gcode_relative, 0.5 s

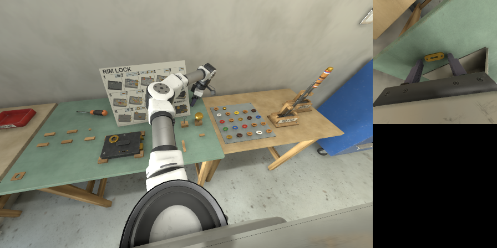R 876 -166 15, 11 32 -94, -94 33 0, 61. Base. Head -10 50. Camera 246 -13 548, 63 -11 -77, -17 -99 0

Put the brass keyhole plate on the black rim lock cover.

G91 G1 X0.0 Y0.2 Z0.6 A-0.4 B0.0 C0.0 S10.3
